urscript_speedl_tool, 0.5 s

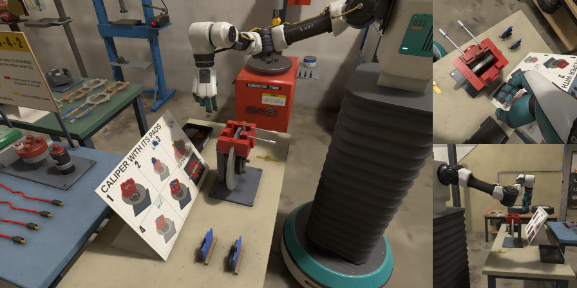R -26 417 779, 7 91 41, -7 41 -91, 19, tips 15 30 124, 24 64 126, 6 64 125, -10 40 66, -21 39 59. Base. Camera 1490, -2 60 80, 100 4 0

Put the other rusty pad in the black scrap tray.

speedl(in_tool([0.073, 0.054, -0.059, -0.39, -0.49, -1.18]), a=5)
rq_move(203)
set_thumb([0.000, 0.000, 0.000])
set_index([0.000, 0.000, 0.000])
set_middle([0.000, 0.000, 0.000])
set_ring([0.000, 0.000, 0.000])
set_little([0.000, 0.000, 0.000])
set_base([0.000, 0.000, 0.000])
